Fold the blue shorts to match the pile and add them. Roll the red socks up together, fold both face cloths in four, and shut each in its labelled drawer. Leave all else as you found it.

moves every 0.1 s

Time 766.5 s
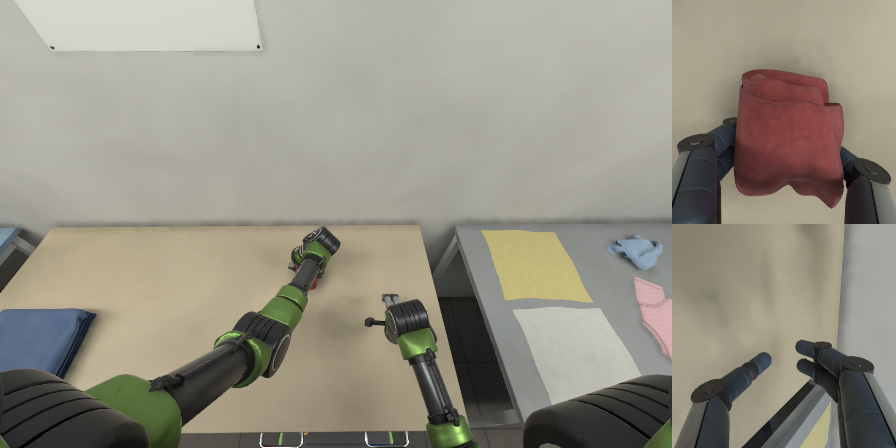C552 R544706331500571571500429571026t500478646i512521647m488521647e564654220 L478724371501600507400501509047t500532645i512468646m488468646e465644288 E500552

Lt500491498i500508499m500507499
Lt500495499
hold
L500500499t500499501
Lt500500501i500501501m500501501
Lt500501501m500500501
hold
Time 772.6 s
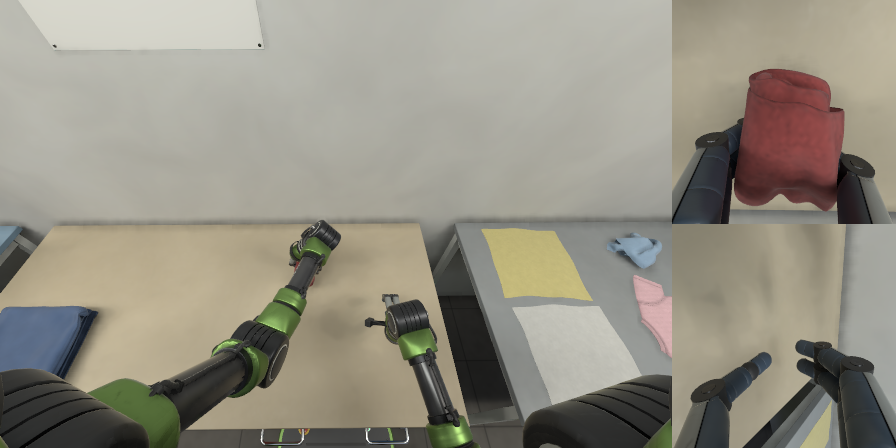C552 R544706331500571571500429571026t500478646i512521647m488521647e564654220 L478714369502600507400501509023t500520646i512480647m488481647e464646284 E500552

B492502500
B491502500
B490502500
B490503500
B490503500
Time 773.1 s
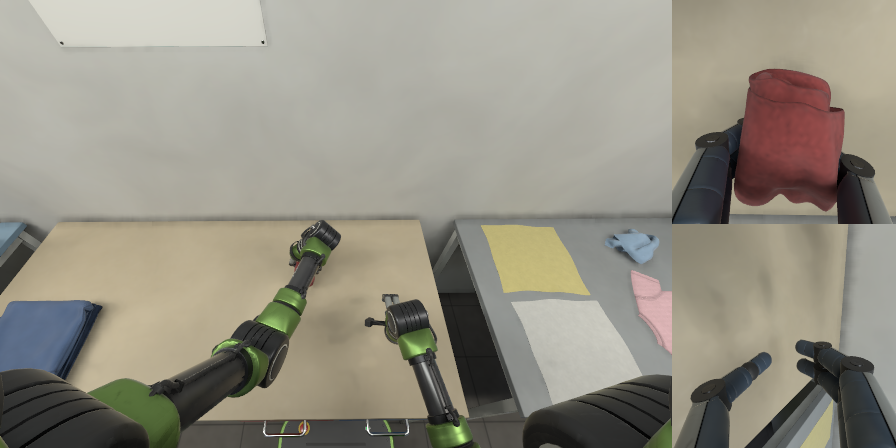C552 R544706331500571571500429571026t500478646i512521647m488521647e563654219 L478714369502600507400501509023t500520646i512480647m488481647e464646283 E500552

B490502500
B490502500
L500499499 B491502500
B493502500
B494501501
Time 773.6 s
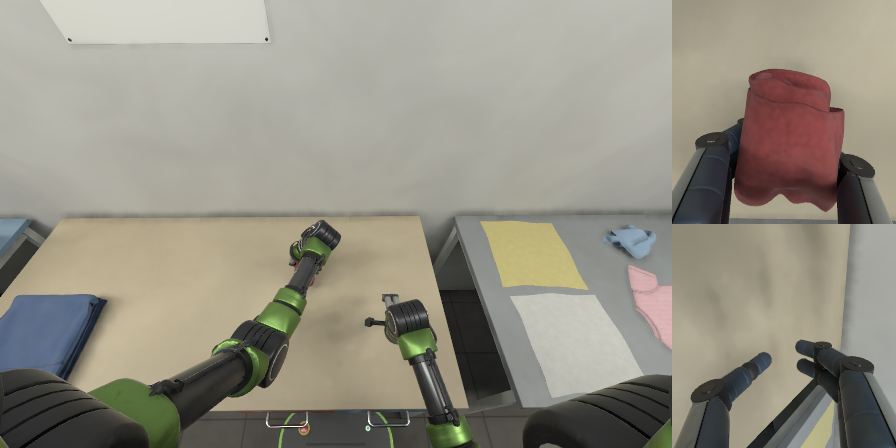C552 R544706331500571571500429571026t500478646i512521647m488521647e564654220 L478714369502600507400501509023t500520646i512480647m488481647e464646284 E500552

B494501501
B495501500
hold
hold
B499500500
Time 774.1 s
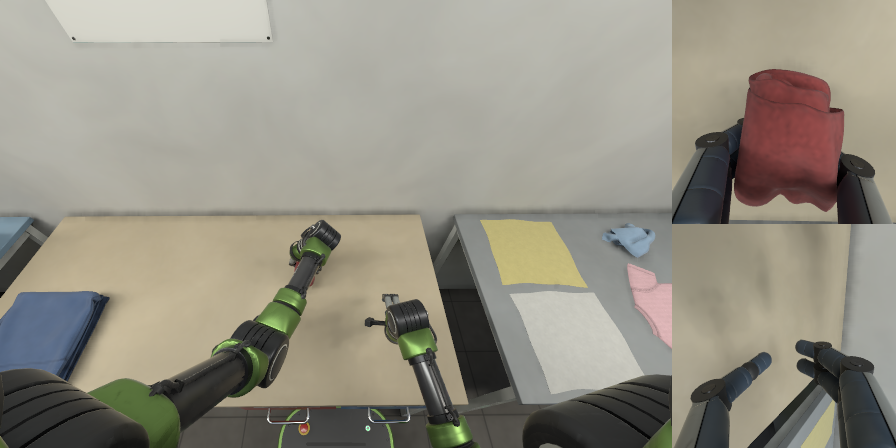C552 R544706331500571571500429571026t500478646i512521647m488521647e564654220 L478714369502600507400501509023t500520646i512480647m488481647e464646284 E500552

B498501500
B497501500
B495501500
B493501500
B493502500
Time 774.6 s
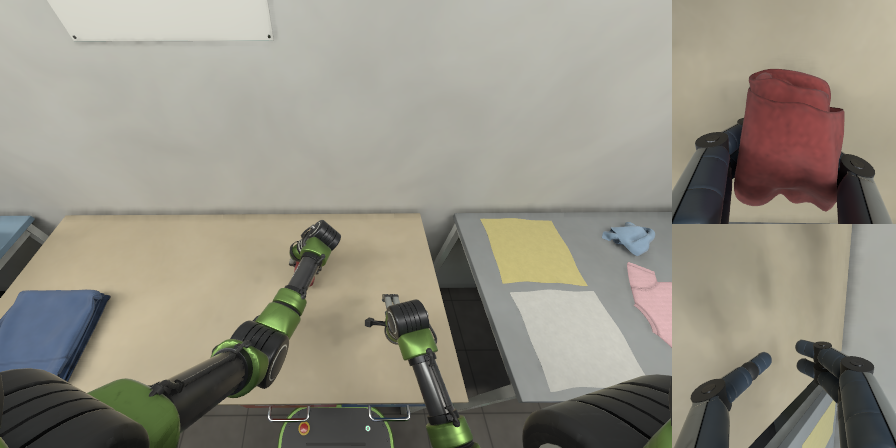C552 R544706331500571571500429571026t500478646i512521647m488521647e564654219 L478714369502600507400501509023t500520646i512480647m488481647e464646283 E500552

B492502500
B491502500
B490502500
B490502500
B490502500
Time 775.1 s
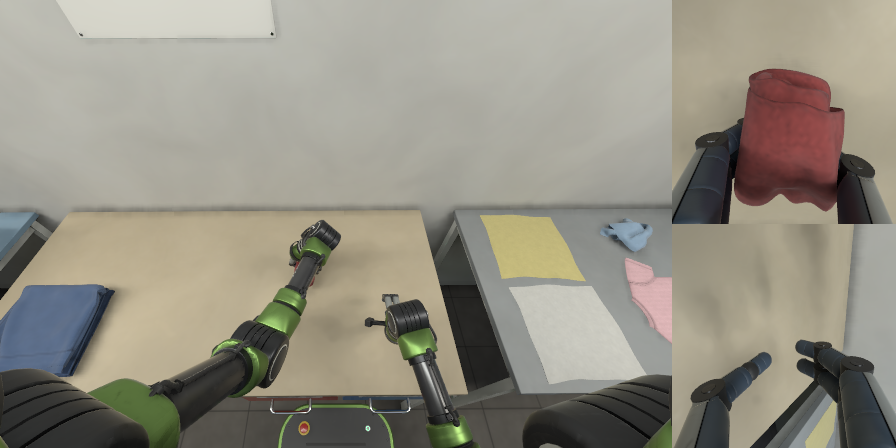C552 R544706331500571571500429571026t500478646i512521647m488521647e564654220 L478714369502600507400501509023t500520646i512480647m488481647e464646284 E500552

B490502500
B491502500
B491502501
B492502501
B493502500
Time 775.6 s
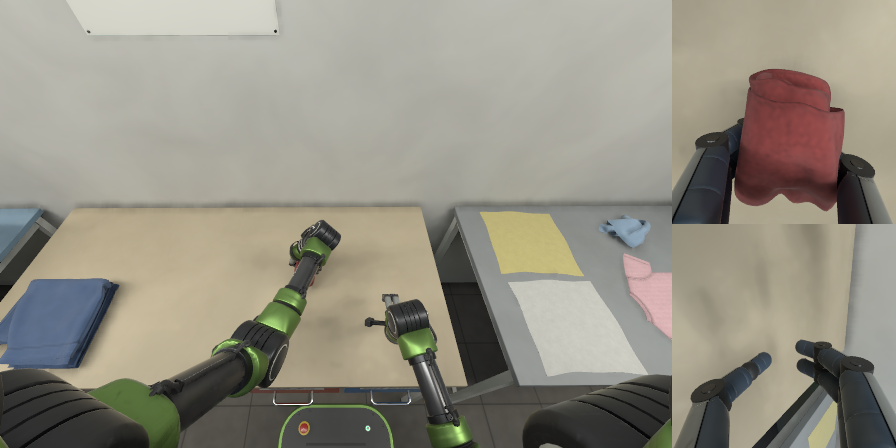C552 R544706331500571571500429571026t500478646i512521647m488521647e564654220 L478714369502600507400501509023t500520646i512480647m488481647e464646284 E500552

B494502499
B496501500
B497500500
hold
hold
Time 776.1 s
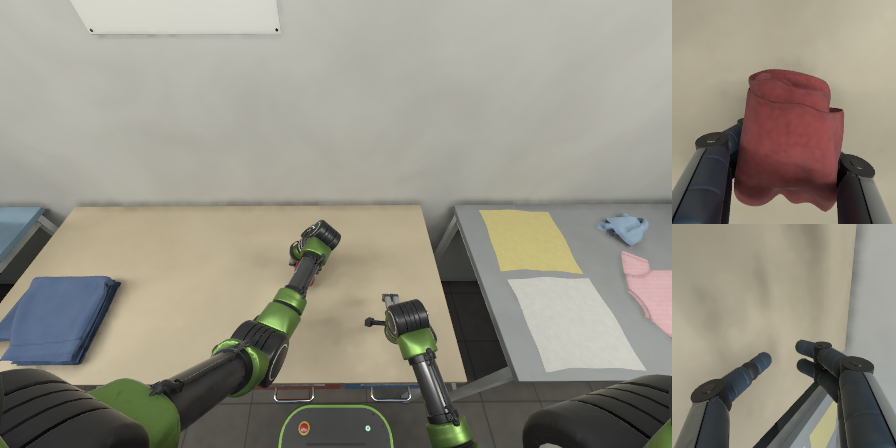C552 R544706331500571571500429571026t500478646i512521647m488521647e564654220 L478714369502600507400501509023t500520646i512480647m488481647e464646284 E500552

B499501500
B497501500
B495501500
B494501501
B493502500
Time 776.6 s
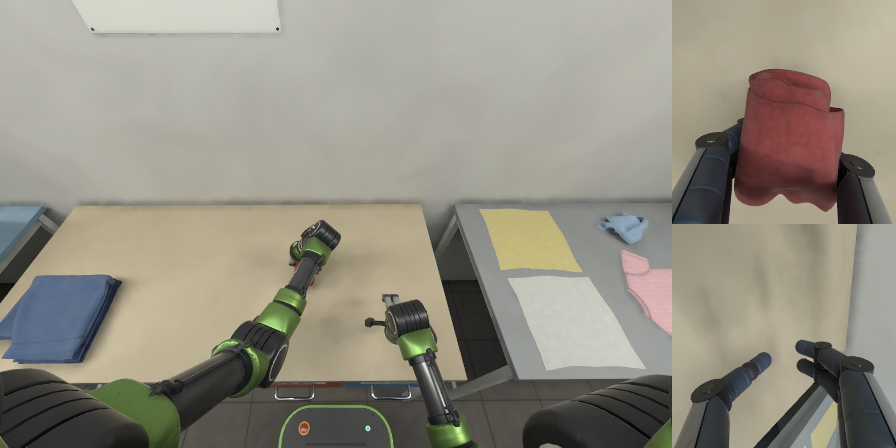C552 R544706331500571571500429571026t500478646i512521647m488521647e564654220 L478714369502600507400501509023t500520646i512480647m488481647e464646283 E500552

B492502500
B491502500
B490502500
B490502500
B490502500
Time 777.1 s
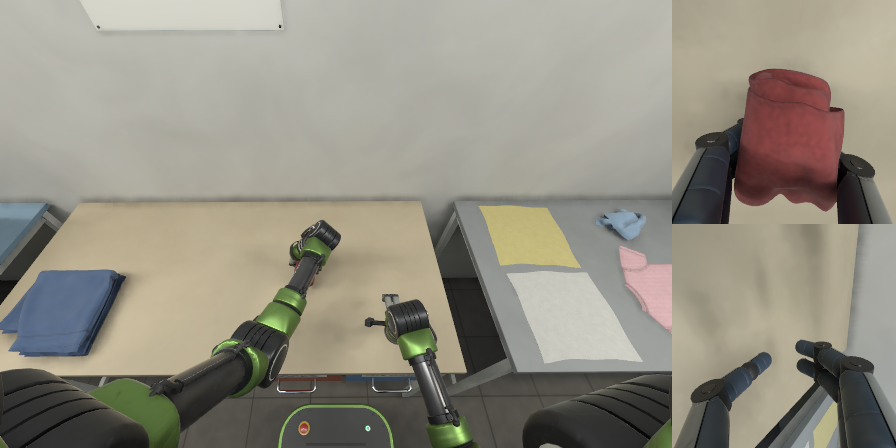C552 R544706331500571571500429571026t500478646i512521647m488521647e564654220 L478714369502600507400501509023t500520646i512480647m488481647e464646284 E500552

B490503500
B490503500
B491502500
B492502500
B493502500
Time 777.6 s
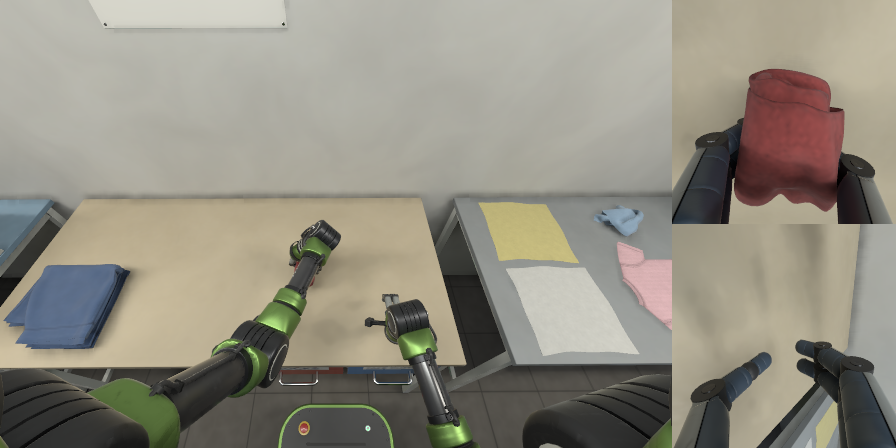C552 R544706331500571571500429571026t500478646i512521647m488521647e564654220 L478714369502600507400501509023t500520646i512480647m488481647e464646284 E500552

B494501500
B495501501
B496501501
hold
B499500499
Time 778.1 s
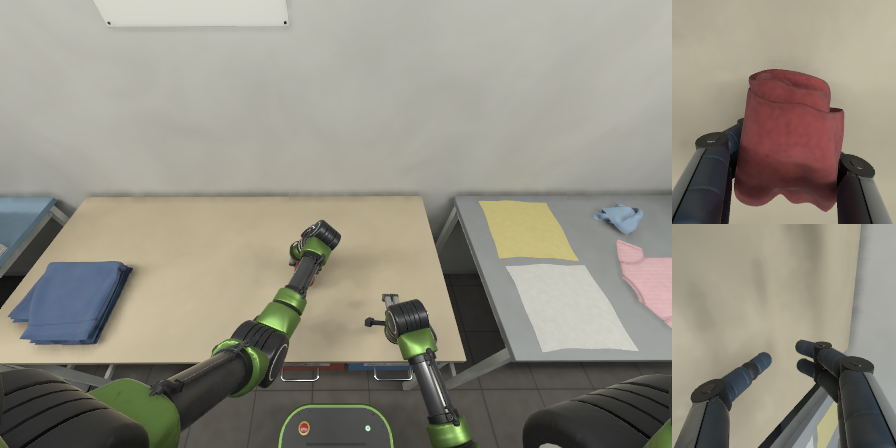C552 R544706331500571571500429571026t500478646i512521647m488521647e564654220 L478714369502600507400501509023t500520646i512480647m488481647e464646284 E500552

B499500500
B498500500
B496501500
B494501500
B493502500
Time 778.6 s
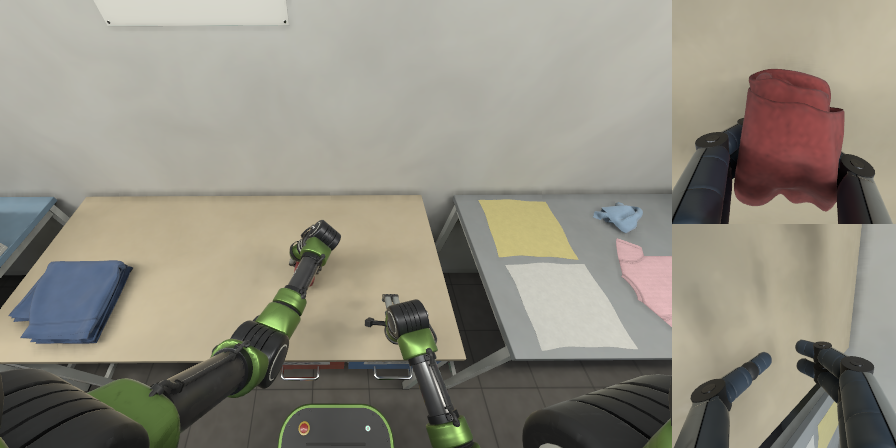C552 R544706331500571571500429571026t500478646i512521647m488521647e564654219 L478714369501600507400501509023t500520646i512480647m488481647e464646283 E500552

B493502500
B492502500
B491502500
B490502500
B490502500
